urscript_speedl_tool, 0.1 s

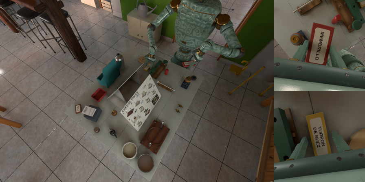R 86 1133 978, -23 92 -32, -81 1 59, 65. L 457 918 818, -40 91 -6, -17 0 99, 55. Base. Camera 1156, -3 87 50, 100 4 0

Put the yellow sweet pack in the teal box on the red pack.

speedl(in_tool([0.000, 0.000, 0.000, 0.00, 0.00, 0.00]), a=5) # right
rq_move(104) # right
speedl(in_tool([0.000, 0.000, 0.000, 0.00, 0.00, 0.00]), a=5) # left
rq_move(150) # left
set_base([0.000, 0.000, 0.00])
